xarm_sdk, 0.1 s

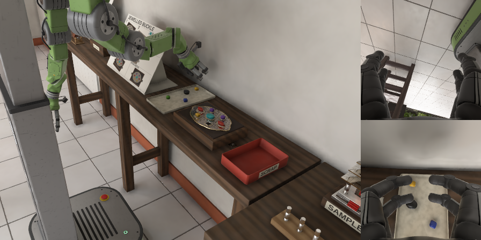R 620 20 880, 61 6 -79, 9 -100 0, 25, tips 18 -21 131, 18 21 131, -18 21 131, -18 -21 131. L -7 440 592, -34 8 -94, 24 -96 -17, 126, tips 18 74 147, 18 -74 147, -18 -74 147, -18 74 147. Base. Camera -211 -1054 1478, 48 70 -53, 84 -55 3
right.set_servo_cartesian([619.6, 20.2, 880.4, -179.9, -37.7, 5.1])
right.set_gripper_position(171)
right.move_thumb(18.4, -20.8, 130.8)
right.move_index(18.4, 20.7, 130.7)
right.move_middle(-18.4, 20.7, 130.9)
right.move_ring(-18.4, -21.1, 130.7)
left.set_servo_cartesian([-6.7, 439.7, 592.2, -169.7, 18.0, 17.3])
left.set_gripper_position(850)
left.move_thumb(18.4, 74.0, 146.6)
left.move_index(18.4, -74.1, 146.5)
left.move_middle(-18.4, -74.1, 146.5)
left.move_ring(-18.4, 74.0, 146.6)
base.move(0.0, 0.0, 0.0)

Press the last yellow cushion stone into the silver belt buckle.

right.set_servo_cartesian([646.1, 42.1, 852.9, -180.0, -38.4, -1.8])
right.move_thumb(18.4, -20.3, 130.6)
right.move_index(18.4, 20.1, 130.8)
right.move_middle(-18.4, 21.0, 130.9)
right.move_ring(-18.4, -21.6, 131.2)
left.set_servo_cartesian([-6.4, 440.0, 591.8, -169.7, 18.0, 17.2])
left.move_ring(-18.4, 74.1, 146.5)
